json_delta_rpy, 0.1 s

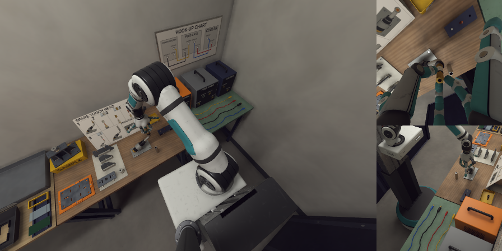R 587 180 221, 0 0 -100, -100 -9 0, 23, tips 0 -19 147, 112 -36 130, 11 16 146, -11 16 147, -113 -37 129. Base. Camera 5 154 1006, 49 -27 -83, -48 -88 0

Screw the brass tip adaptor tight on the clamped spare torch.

{"arm": {"grip": 0.12, "thumb": {"thumb_x": 0.0, "thumb_y": 2.4, "thumb_z": 0.5}, "index": {"index_x": -1.0, "index_y": -0.4, "index_z": 1.1}, "middle": {"middle_x": -0.9, "middle_y": -2.4, "middle_z": 0.0}, "ring": {"ring_x": 1.9, "ring_y": -2.4, "ring_z": 0.0}}}
